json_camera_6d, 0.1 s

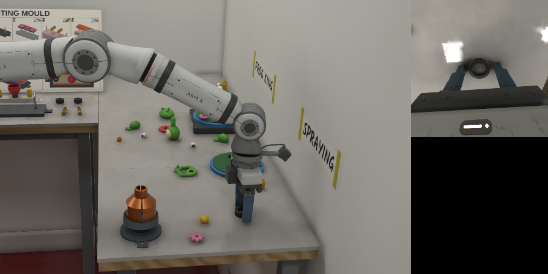R 89 170 1393, -4 91 40, 20 40 -89, 58. Camera 732, 4 -91 -41
{"arm": {"position": [0.089, 0.170, 1.393], "rotation": [0.980, -0.046, 0.194, 0.196, 0.402, -0.894], "gripper": 0.058}}

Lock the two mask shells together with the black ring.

{"arm": {"position": [0.089, 0.170, 1.394], "rotation": [0.980, -0.047, 0.194, 0.196, 0.402, -0.894], "gripper": 0.018}}
